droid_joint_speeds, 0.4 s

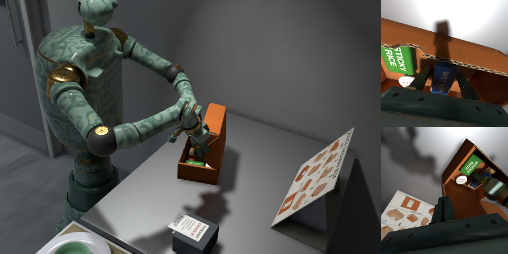R joints 81 46 -76 99 97 -80 31, 564 -183 195, 38 29 -88, -68 73 -6, 3. L joints 70 10 -86 75 78 -92 97, 531 17 25, 28 1 -96, -2 100 0, 66. Torso joints 385. Base. Camera 675 -1262 980, -13 83 -54, 98 20 6

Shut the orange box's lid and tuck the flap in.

[0.00, 0.00, 0.00, 0.00, 0.00, 0.00, 0.00, 0.96, 0.10, 0.07, 0.03, 0.23, 0.16, -0.21, 0.18, 0.40, 0.000, 0.000, 0.000, 0.000]
